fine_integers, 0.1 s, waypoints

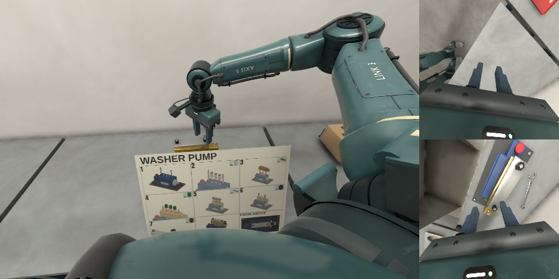R 458 -219 207, 0 0 -100, 97 25 0, 47. L 468 372 270, 0 1 -100, 100 0 0, 28. Base. Head -30 45. Camera 100 -41 589, 61 -35 -71, -50 -87 0
45792,-21923,20738,-19249,-24802,7,4702,46834,37222,26967,-22168,-22176,-39,2792,0,0,0,-5190,7841

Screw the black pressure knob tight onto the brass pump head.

41580,-27612,20723,-19541,-24587,104,4702,46834,37238,26961,-22162,-22164,-143,2792,17,1,0,-5159,7841
